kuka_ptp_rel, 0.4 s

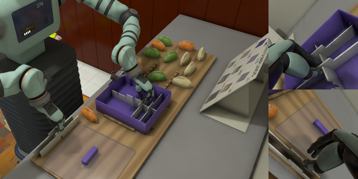R joints 64 81 -69 136 81 -85 101, 381 -235 108, -26 0 -97, 97 0 -26, 15, tips 13 26 104, 18 53 105, 3 53 106. L joints 62 33 -59 94 58 -99 103, 559 71 69, 1 -1 -100, -100 -9 -1, 2, tips 13 -30 105, 18 -43 106, 4 -45 106. Torso joints 245. Base. Camera 928 -603 842, -38 62 -68, 85 53 1

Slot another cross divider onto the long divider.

R: PTP_REL {A1 0.00, A2 0.03, A3 0.00, A4 0.05, A5 -0.01, A6 -0.01, A7 0.03}
R: GRIP(15.0)
L: PTP_REL {A1 -0.01, A2 0.01, A3 0.01, A4 0.06, A5 0.01, A6 -0.05, A7 0.05}
L: GRIP(16.3)
L: SET_thumb({thumb_x -0.3, thumb_y 6.7, thumb_z -0.9})
L: SET_index({index_x -0.2, index_y -10.2, index_z -2.0})
L: SET_middle({middle_x 0.0, middle_y -7.1, middle_z -0.4})
